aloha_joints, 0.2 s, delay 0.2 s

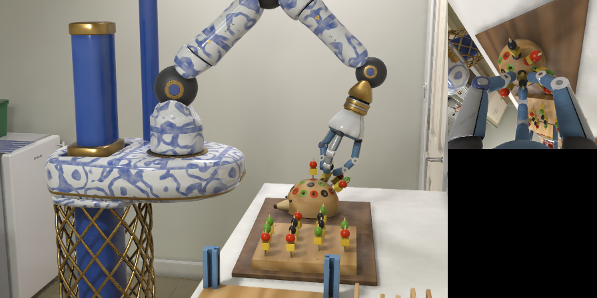R joints -12 38 -16 98 2 66 41, 457 -30 119, -36 -11 -93, 67 -72 -18, 22, tips 0 -20 147, 15 9 146, -16 10 146. Torso joints 571. Base. Camera 558 -1656 503, -22 96 -20, 98 22 -1
[-0.203, 0.667, -0.278, 1.704, 0.043, 1.158, 0.711, 0.16, 0.000, -0.020, 0.147, 0.015, 0.009, 0.146, -0.016, 0.010, 0.146, 0.571, 0.000, 0.000, 0.000]

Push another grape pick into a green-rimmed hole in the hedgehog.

[-0.203, 0.665, -0.278, 1.694, 0.042, 1.170, 0.711, 0.18, 0.000, -0.021, 0.147, 0.018, 0.011, 0.147, -0.018, 0.011, 0.146, 0.571, 0.000, 0.000, 0.000]
